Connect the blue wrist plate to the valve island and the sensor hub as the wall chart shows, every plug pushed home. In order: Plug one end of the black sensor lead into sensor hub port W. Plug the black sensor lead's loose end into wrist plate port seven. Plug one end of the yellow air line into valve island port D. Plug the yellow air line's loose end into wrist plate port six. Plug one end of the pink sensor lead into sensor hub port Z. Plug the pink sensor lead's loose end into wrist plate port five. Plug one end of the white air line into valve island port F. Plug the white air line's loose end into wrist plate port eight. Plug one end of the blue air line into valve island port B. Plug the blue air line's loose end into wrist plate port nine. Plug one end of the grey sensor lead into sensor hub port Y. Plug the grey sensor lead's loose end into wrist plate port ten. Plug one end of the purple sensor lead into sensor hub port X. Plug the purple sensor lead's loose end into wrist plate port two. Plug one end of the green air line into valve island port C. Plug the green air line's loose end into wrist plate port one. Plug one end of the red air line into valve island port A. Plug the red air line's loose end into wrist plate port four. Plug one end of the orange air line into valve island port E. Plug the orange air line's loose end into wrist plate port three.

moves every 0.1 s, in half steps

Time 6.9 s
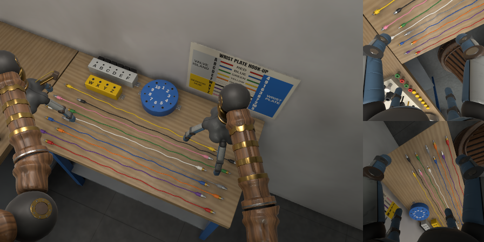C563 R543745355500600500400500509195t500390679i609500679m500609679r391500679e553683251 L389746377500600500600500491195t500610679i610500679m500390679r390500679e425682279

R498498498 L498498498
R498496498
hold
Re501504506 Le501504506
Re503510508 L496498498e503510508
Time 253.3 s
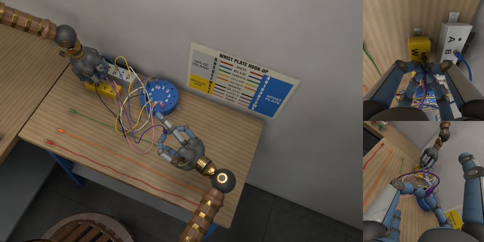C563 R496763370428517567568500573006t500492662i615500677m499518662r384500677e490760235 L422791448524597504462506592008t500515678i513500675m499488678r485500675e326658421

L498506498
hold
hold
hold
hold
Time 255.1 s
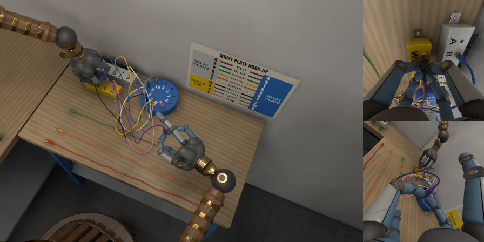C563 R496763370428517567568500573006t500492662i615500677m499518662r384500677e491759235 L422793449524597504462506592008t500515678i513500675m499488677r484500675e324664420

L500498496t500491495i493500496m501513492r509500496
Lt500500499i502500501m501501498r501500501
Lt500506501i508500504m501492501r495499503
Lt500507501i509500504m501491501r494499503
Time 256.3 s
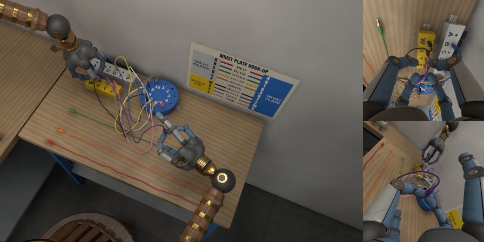C563 R496763370428517567568500573006t500492662i615500677m499518662r384500677e491760235 L421771442522597503450508586040t500530679i531500679m500470679r470500679e319649419

L516408448489470505500e504436496
L527414445489470505500r499500500e518442500
L540426438487468505500e532454504
L552440434487466505500e549468510
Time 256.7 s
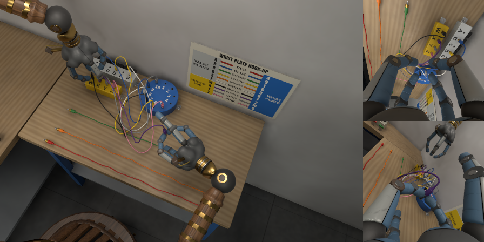C563 R496763370428517567568500573006t500492662i615500677m499518662r384500677e490760235 L427754429518598501430513570043t500531679i532500679m500468679r468500679e322635418

L563458431487466505500e561478513
L571470430487466505500e573490517
L577480429489466505500e585496516
L579484429489468505500e589500515
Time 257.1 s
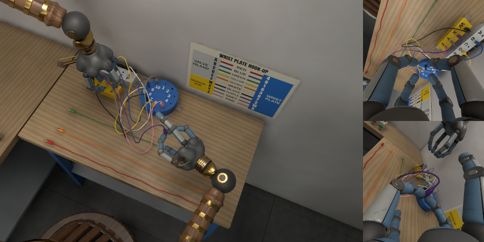C563 R496763370428517567568500573006t500492662i615500677m499518662r384500677e490759235 L444748414515599497413515548043t500531679i532500679m500468679r468500679e337631421

L579486429489468505500e585506512
L579486429490468503500e586508508
L577486429490468503500e586510504
L577486431490468503500e587508500
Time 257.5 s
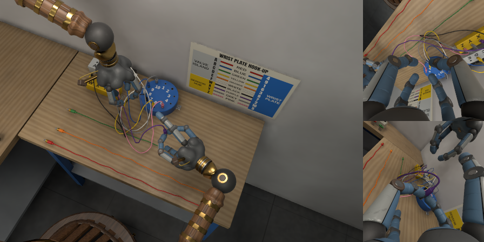C563 R497763370428517567568500573006t500492662i615500677m499518662r384500677e490759235 L461745398513599493404515523043t500531679i532500679m500468679r468500679e357631423

L579488431490470503500e589510496
L579492431492472503500e591512493
L579496431494476503500e592514489
L580500433494482501500e592520485
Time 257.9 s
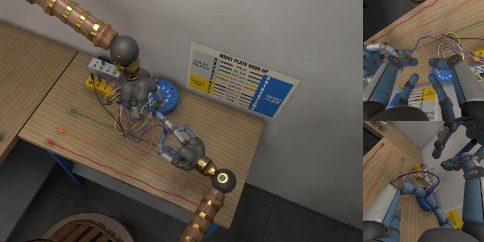C563 R497763370428517567568500573006t500492662i615500677m499518662r384500677e490759235 L479744383512599489401512502043t500531679i532500679m500468679r468500679e377632421

L578504435496488500500e587522482
L565506445498492500500e577522481
L551506460e556518484
L534504472e538512488
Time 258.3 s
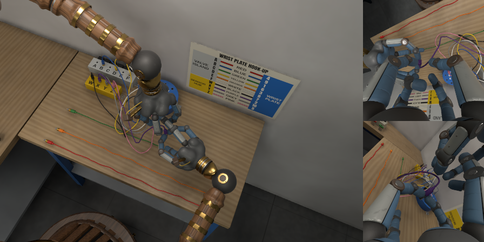C563 R497763370428517567568500573006t500492662i615500677m499518662r384500677e490759235 L494745372512599488401511496043t500531679i532500679m500468679r468500679e394636417

L518504482e523510493
L507502491
hold
hold
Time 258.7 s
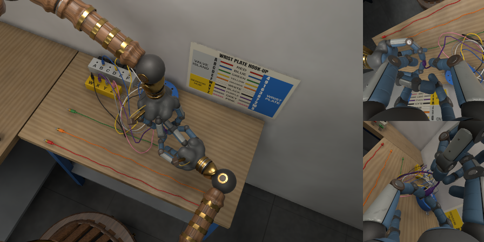C563 R497763370428517567568500573006t500492662i615500677m499518662r384500677e490760235 L496746370512599488401512497043t500531679i532500679m500468679r468500679e398637415

hold
L498498500
L498500500
L500520500500498498500
L504540500t500497500i497500500m500503500r503500500
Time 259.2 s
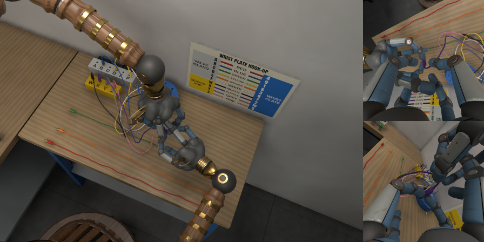C563 R497763370428517567568500573006t500492662i615500677m499518662r384500677e490760235 L496748371513599489401512496043t500531679i532500679m500468679r468500679e398638416

L504542500500500498500t500495500i495500500m500505500r505500500e514528498
L504534500t500495500i495500500m500505500r505500500
L502522500t500495500i494500500m500505500r505500500
L498514498t500497499i496500499m500504499r504500499
